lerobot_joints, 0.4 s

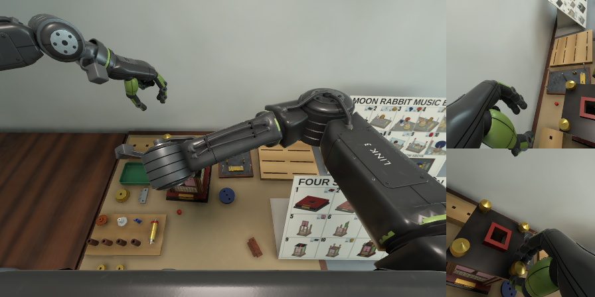R joints 79 -3 -95 111 47 -112 124, 355 82 216, 1 1 -100, 97 -26 0, 19, tips 14 29 124, 24 63 125, 7 63 126, -10 43 55, -22 42 51. L joints 121 55 -124 104 112 -41 -11, 500 198 323, 1 -2 -100, -64 77 -2, 37, tips 15 -21 124, 24 -73 126, 6 -72 125, -10 -41 66, -21 -39 60. Torso joints 473. Base. Head 0 55. Camera 95 3 681, 57 0 -82, 0 -100 0
{"right_j1.pos": 78.7, "right_j2.pos": -2.7, "right_j3.pos": -95.3, "right_j4.pos": 111.2, "right_j5.pos": 46.9, "right_j6.pos": -111.8, "right_j7.pos": 123.6, "right_grip.pos": 20, "right_thumb_x.pos": 14.2, "right_thumb_y.pos": 29.3, "right_thumb_z.pos": 124.4, "right_index_x.pos": 23.8, "right_index_y.pos": 63.4, "right_index_z.pos": 125.3, "right_middle_x.pos": 6.7, "right_middle_y.pos": 63.4, "right_middle_z.pos": 125.7, "right_ring_x.pos": -10.1, "right_ring_y.pos": 43.3, "right_ring_z.pos": 55.4, "right_little_x.pos": -22.1, "right_little_y.pos": 42.1, "right_little_z.pos": 50.5, "left_j1.pos": 120.7, "left_j2.pos": 54.8, "left_j3.pos": -123.9, "left_j4.pos": 104.2, "left_j5.pos": 111.8, "left_j6.pos": -40.7, "left_j7.pos": -11.0, "left_grip.pos": 38, "left_thumb_x.pos": 15.3, "left_thumb_y.pos": -21.1, "left_thumb_z.pos": 124.2, "left_index_x.pos": 24.1, "left_index_y.pos": -73.0, "left_index_z.pos": 125.8, "left_middle_x.pos": 6.2, "left_middle_y.pos": -72.5, "left_middle_z.pos": 125.3, "left_ring_x.pos": -9.8, "left_ring_y.pos": -40.5, "left_ring_z.pos": 65.6, "left_little_x.pos": -21.5, "left_little_y.pos": -38.7, "left_little_z.pos": 59.9, "t1.pos": 473.1, "forward.pos": 0.0, "left.pos": 0.0, "turn_left.pos": 0.0, "pan.pos": 0.1, "tilt.pos": 55.0}

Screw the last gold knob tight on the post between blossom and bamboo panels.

{"right_j1.pos": 78.8, "right_j2.pos": -2.9, "right_j3.pos": -95.2, "right_j4.pos": 110.8, "right_j5.pos": 47.3, "right_j6.pos": -112.0, "right_j7.pos": 123.1, "right_grip.pos": 41, "right_thumb_x.pos": 15.2, "right_thumb_y.pos": 19.3, "right_thumb_z.pos": 124.6, "right_index_x.pos": 24.0, "right_index_y.pos": 74.0, "right_index_z.pos": 125.4, "right_middle_x.pos": 6.8, "right_middle_y.pos": 73.9, "right_middle_z.pos": 125.9, "right_ring_x.pos": -10.0, "right_ring_y.pos": 39.3, "right_ring_z.pos": 59.4, "right_little_x.pos": -21.1, "right_little_y.pos": 39.1, "right_little_z.pos": 53.5, "left_j1.pos": 120.7, "left_j2.pos": 54.8, "left_j3.pos": -123.9, "left_j4.pos": 104.2, "left_j5.pos": 111.7, "left_j6.pos": -40.7, "left_j7.pos": -10.9, "left_grip.pos": 38, "left_thumb_x.pos": 15.2, "left_thumb_y.pos": -20.7, "left_thumb_z.pos": 124.2, "left_index_x.pos": 24.2, "left_index_y.pos": -73.0, "left_index_z.pos": 125.8, "left_middle_x.pos": 6.0, "left_middle_y.pos": -72.5, "left_middle_z.pos": 125.3, "left_ring_x.pos": -9.8, "left_ring_y.pos": -40.5, "left_ring_z.pos": 65.2, "left_little_x.pos": -21.2, "left_little_y.pos": -38.6, "left_little_z.pos": 60.0, "t1.pos": 473.1, "forward.pos": 0.1, "left.pos": 0.0, "turn_left.pos": 0.0, "pan.pos": -0.1, "tilt.pos": 54.9}
